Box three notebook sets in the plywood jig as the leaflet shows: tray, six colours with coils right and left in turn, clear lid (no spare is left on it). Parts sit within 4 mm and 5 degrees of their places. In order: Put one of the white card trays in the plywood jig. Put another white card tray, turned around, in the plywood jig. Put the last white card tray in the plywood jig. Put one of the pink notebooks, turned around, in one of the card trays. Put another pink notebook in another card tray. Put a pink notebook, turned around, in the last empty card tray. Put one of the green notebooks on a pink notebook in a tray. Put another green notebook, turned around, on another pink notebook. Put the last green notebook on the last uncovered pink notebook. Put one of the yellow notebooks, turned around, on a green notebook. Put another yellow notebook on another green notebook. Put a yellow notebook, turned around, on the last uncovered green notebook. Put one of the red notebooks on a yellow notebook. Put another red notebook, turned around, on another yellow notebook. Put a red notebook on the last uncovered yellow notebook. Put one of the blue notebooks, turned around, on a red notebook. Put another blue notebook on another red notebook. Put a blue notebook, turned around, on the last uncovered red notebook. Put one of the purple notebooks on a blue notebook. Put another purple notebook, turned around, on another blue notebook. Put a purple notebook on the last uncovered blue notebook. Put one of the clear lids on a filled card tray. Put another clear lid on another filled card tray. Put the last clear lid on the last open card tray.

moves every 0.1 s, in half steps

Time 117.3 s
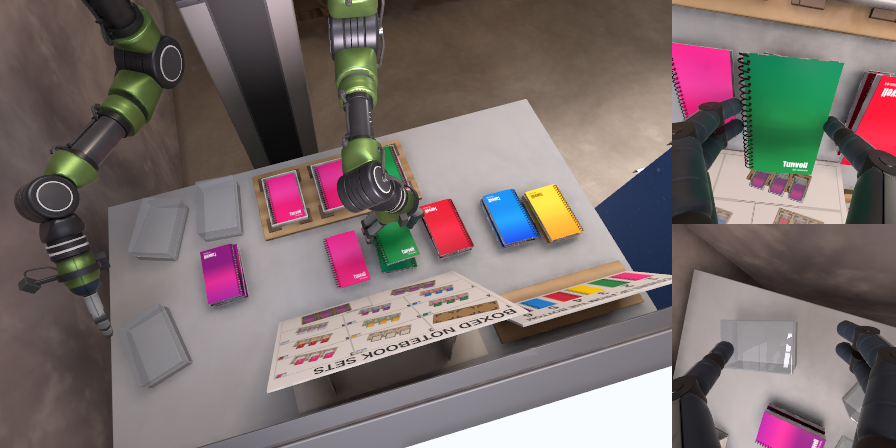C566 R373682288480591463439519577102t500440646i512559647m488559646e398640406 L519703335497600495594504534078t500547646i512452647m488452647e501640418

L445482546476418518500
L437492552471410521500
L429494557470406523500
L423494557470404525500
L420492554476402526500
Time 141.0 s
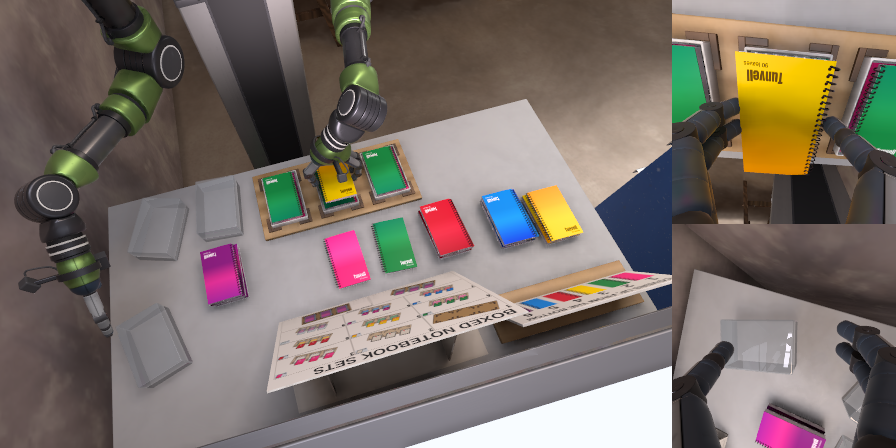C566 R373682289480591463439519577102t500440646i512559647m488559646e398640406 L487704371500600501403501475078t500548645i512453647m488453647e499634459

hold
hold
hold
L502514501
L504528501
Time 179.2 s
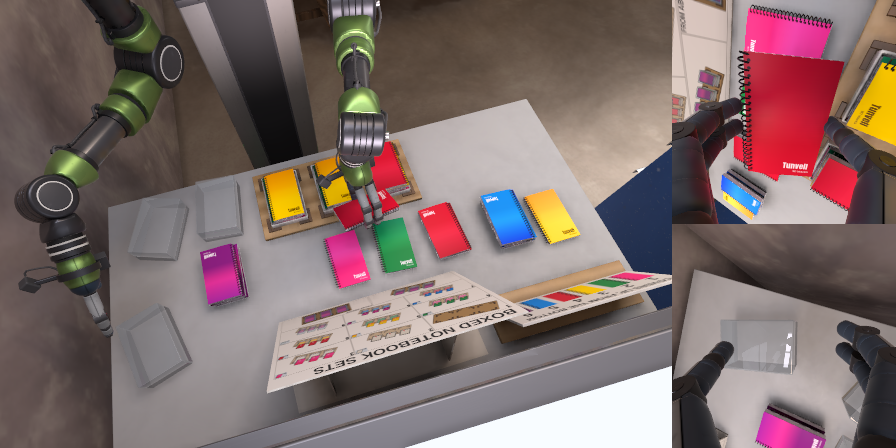C566 R373682289480591463439519577102t500440646i512559647m488559646e398640406 L504694344514591462462540583078t500547645i512452647m488452647e501640437

L380486546520410531500
L373492549524408532500
L371498550524406532500
L369502549523402530500
L373504549519400526500
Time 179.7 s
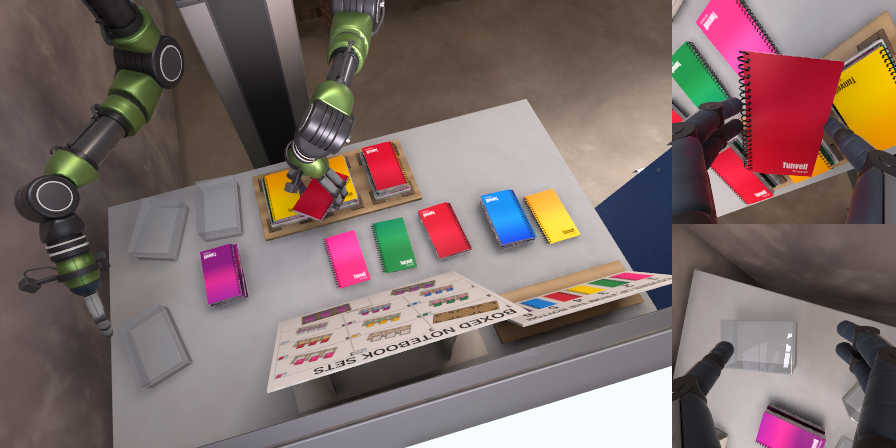C566 R373682288480591463439519577102t500440646i512559647m488559646e398640406 L480693353513598484413519545078t500547645i512452647m488452647e504640439

L382506547516400523500
L396516541512408522500
L411528533508422521500
L437542523505444518500
L461550514502464513500
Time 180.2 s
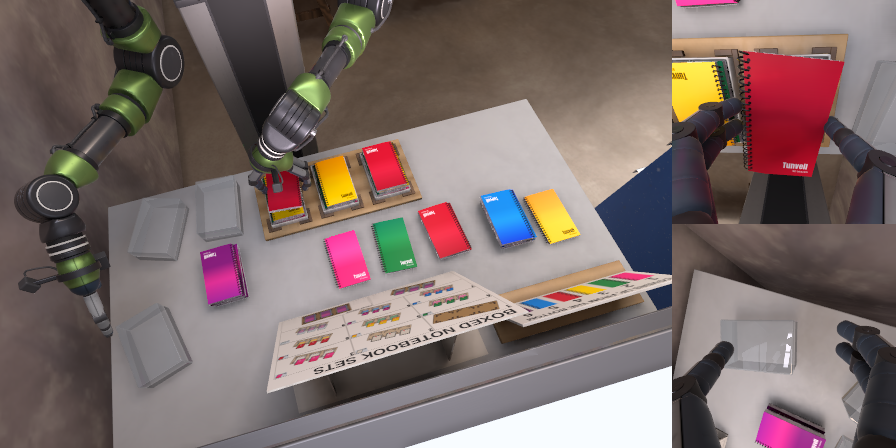C566 R373682289480591463439519577102t500440646i512559647m488559646e398640406 L457697362503600500402503482078t500547645i512452647m488452647e509639443

L481540507
L493524504
hold
hold
hold
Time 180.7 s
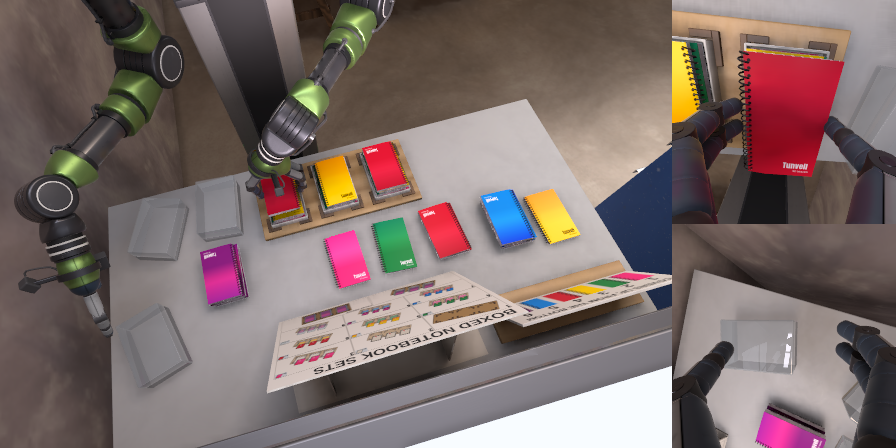C566 R373682289480591463439519577102t500440646i512559647m488559646e398640406 L455702362500600501403500474078t500547645i512452647m488452647e510639443

hold
L501514502498500499500
L501526502496498499500
L501532502
L499528502t500490500i500510500m500509500
L499520502t500497500i500503500m500503500
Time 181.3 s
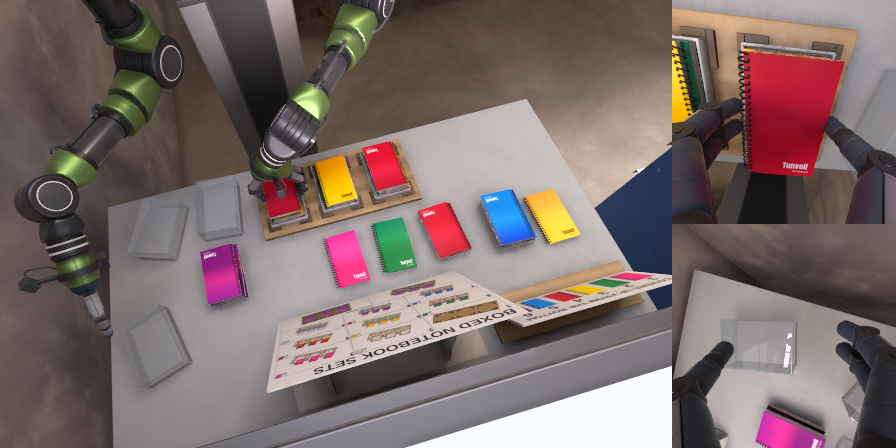C566 R373682289480591463439519577102t500440646i512559647m488559646e398640406 L455706362500600500404500473078t500547645i512452647m488452647e510638444

Lt500501500i500499500m500499500
Lt500502500i500498500m500498500
Lt500503500i500497500m500496500
Lt500504500i500496500m500496500
Lt500506500i500495500m500496500
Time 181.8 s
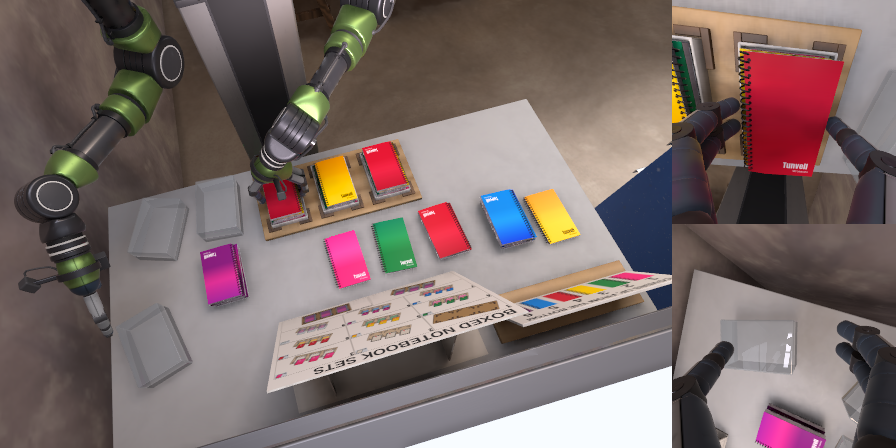C566 R373682289480591463439519577102t500440646i512559647m488559646e398640406 L455708362500600499404500473085t500551645i512449647m488448647e510639443

Li500497500m500498500
hold
Lt500501500
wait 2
L499474502
L502450501
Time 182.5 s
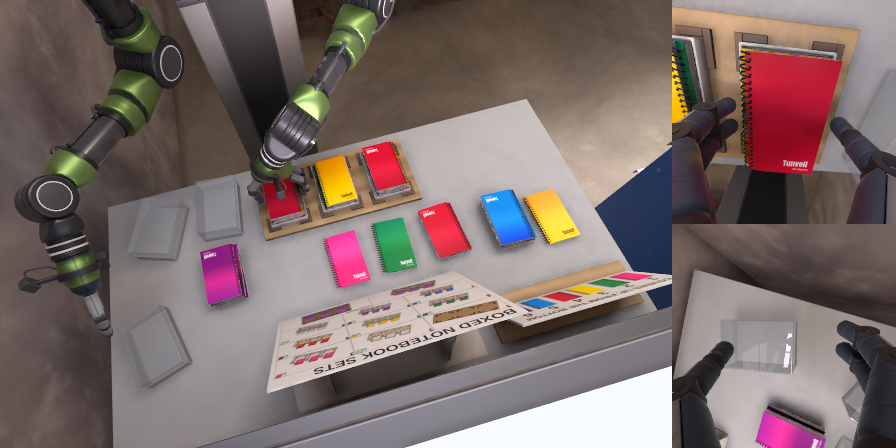C566 R373682289480591463439519577102t500440646i512559647m488559646e398640406 L455706362500600499404500473092t500555646i512446647m488446647e510639444

L511432497
L528430491501500498500t500503500i500497500m500497500
L554446480503498497500
L579464471m500497500
L603486461505496497500
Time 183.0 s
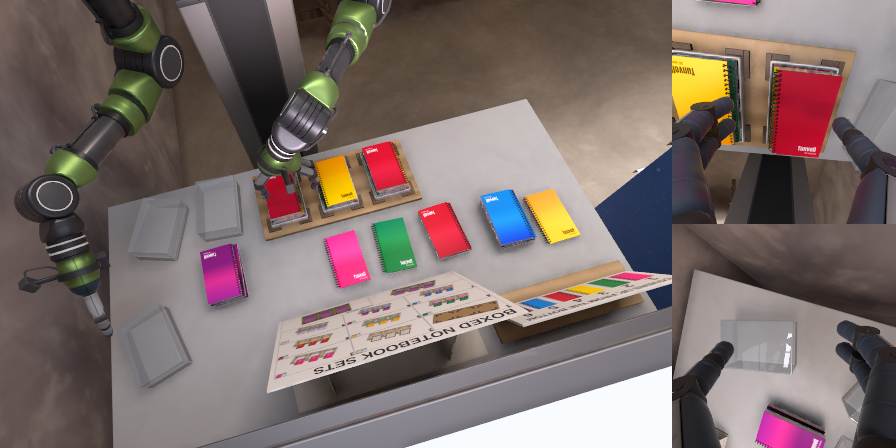C566 R373682289480591463439519577102t500440646i512559647m488559646e398640406 L464695359501600500404501473097t500558646i512444647m488444647e508638445

L619498457505496497500
L629506456504496495500
L633506458
L636508456501498496500
L635508458
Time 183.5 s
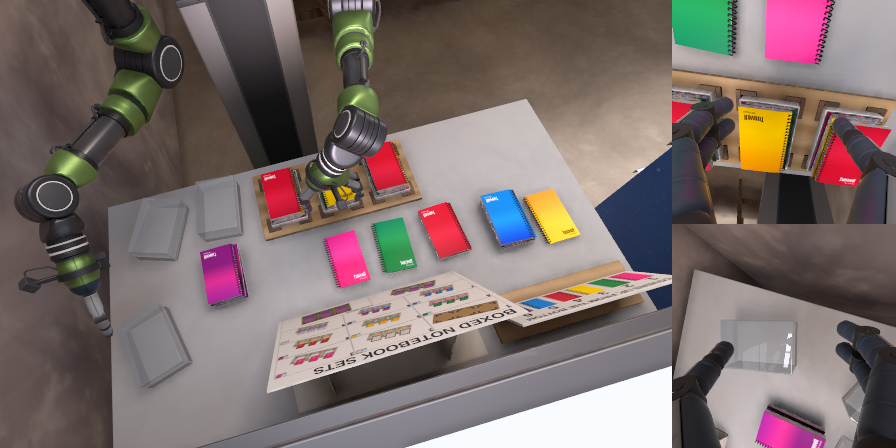C566 R373682289480591463439519577102t500440646i512559647m488559646e398640406 L490696350502600503405503470097t500558646i512443647m488443647e501639441

L637510459501498498500
L636512461501498498500
L638512463
L639512467
L638512469500500500500
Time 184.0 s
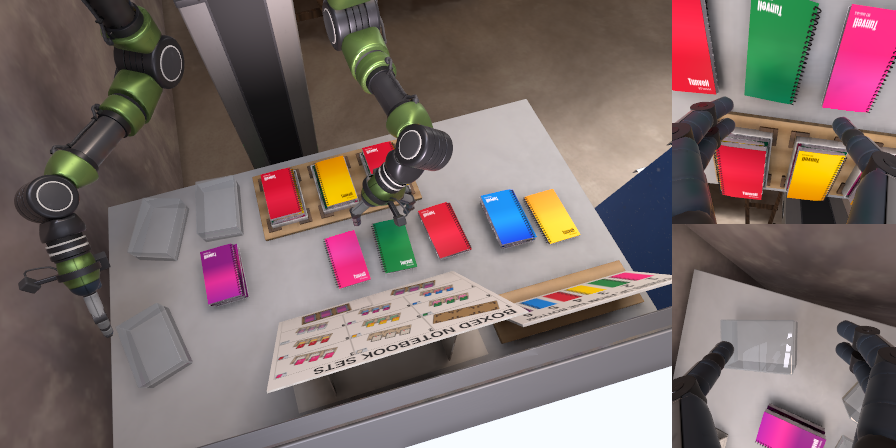C566 R373682288480591463439519577102t500440646i512559647m488559646e398640406 L514698343502600503405503470097t500558646i512443647m488443647e500641427

L638510469
L639510472498500501500
L638508471
L632510476496502501500
L619512478496502501500
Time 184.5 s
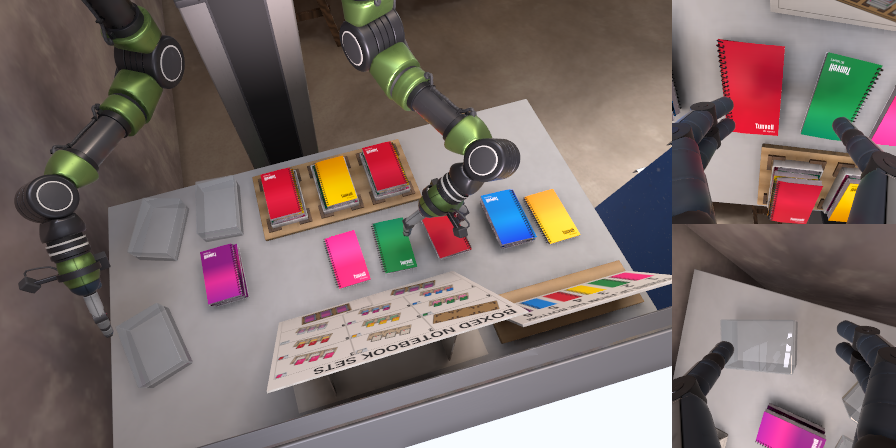C566 R373682288480591463439519577102t500440646i512559647m488559646e398640406 L545701336500600501405501470097t500558646i512443647m488443647e510639412

L592522485
L563530491
L535524496
L515514500
hold
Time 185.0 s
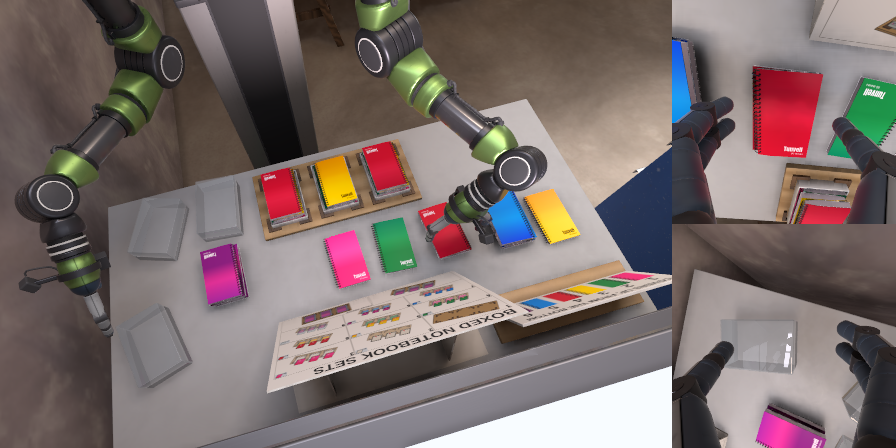C566 R373682289480591463439519577102t500440646i512559647m488559646e398640406 L555705335500600500404500470097t500558646i512443647m488443647e518637405

hold
hold
L496512513
L491526522500498500500
L490542526
L491550522
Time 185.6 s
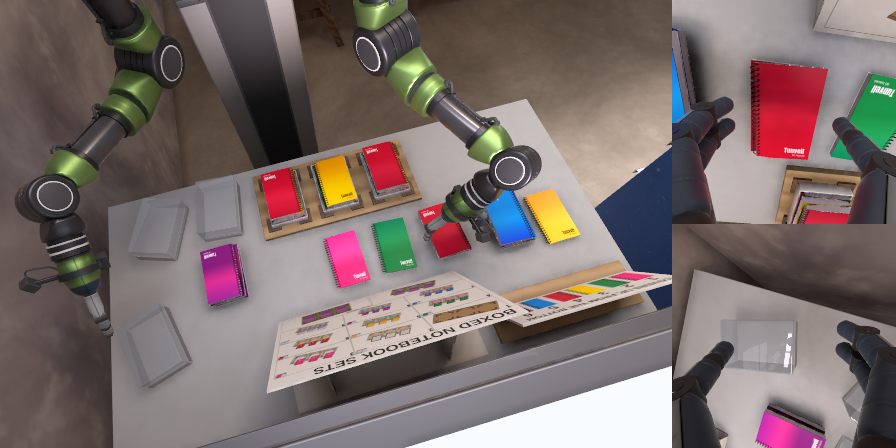C566 R373682289480591463439519577102t500440646i512559647m488559646e398640406 L555709337500600500405500470097t500558646i512443647m488443647e517638407

L494550515500498500500
L497540510
L499524504
L499512502
L499504502498500499500
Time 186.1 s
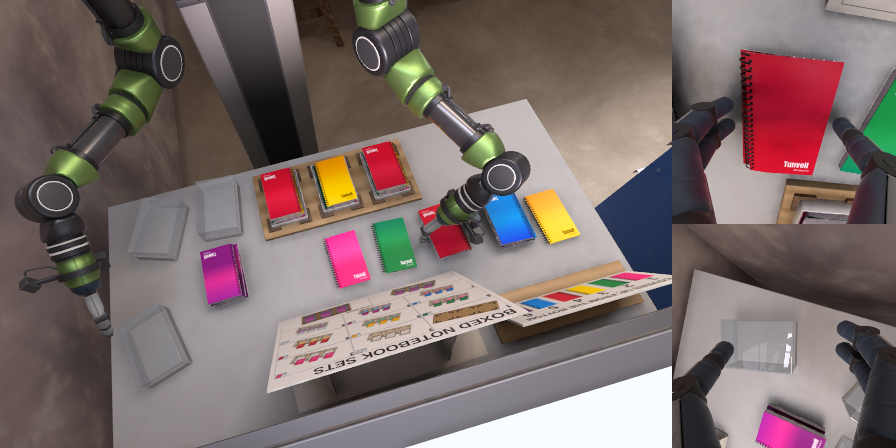C566 R373682288480591463439519577102t500440646i512559647m488559646e398640406 L554716339500600500405500469097t500558646i512443647m488443647e517638407

Lt500496500i500503500m500504500
Lt500488500i500511500m500511500
Lt500488500i500511500m500512500
Lt500488500i500511500m500512500
Lt500499500i500500499m500501500
Lt500494500i500503500m500504500
Lt500489500i500508500m500508500
